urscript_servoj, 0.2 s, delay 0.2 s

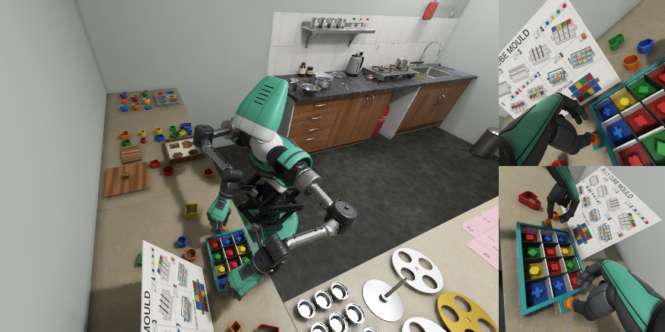R joints 123 -8 -88 80 70 -74 64, 507 238 81, 0 -1 -100, 88 48 0, 23, tips 15 28 124, 24 66 125, 6 66 125, -10 40 66, -22 40 58. L joints 113 85 -81 92 94 -66 -5, 578 463 77, 0 0 -100, -98 20 0, 23, tips 15 -28 124, 24 -66 125, 6 -66 125, -10 -40 66, -21 -39 60. Torso joints 97. Base. Camera 773 707 854, -48 -60 -64, -81 58 7
servoj([2.1472, -0.1436, -1.5405, 1.3878, 1.2238, -1.2998, 1.1112]) # right
rq_move(193) # right
set_thumb([0.015, 0.028, 0.124]) # right
set_index([0.024, 0.066, 0.125]) # right
set_middle([0.006, 0.066, 0.125]) # right
set_ring([-0.010, 0.040, 0.066]) # right
set_little([-0.022, 0.040, 0.058]) # right
servoj([1.9792, 1.4902, -1.4093, 1.6135, 1.6380, -1.1532, -0.0838]) # left
rq_move(195) # left
set_thumb([0.015, -0.028, 0.124]) # left
set_index([0.024, -0.066, 0.125]) # left
set_middle([0.006, -0.066, 0.125]) # left
set_ring([-0.010, -0.040, 0.066]) # left
set_little([-0.021, -0.039, 0.060]) # left
set_torso([0.097])
set_base([0.000, 0.000, 0.0000])

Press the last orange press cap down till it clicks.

servoj([2.1417, -0.1532, -1.5388, 1.3609, 1.2312, -1.2978, 1.0926]) # right
set_middle([0.006, 0.066, 0.126]) # right
set_little([-0.021, 0.039, 0.059]) # right
rq_move(194) # left
set_thumb([0.015, -0.027, 0.124]) # left
set_index([0.024, -0.065, 0.125]) # left
set_little([-0.021, -0.040, 0.060]) # left
set_base([0.000, 0.000, -0.0001])
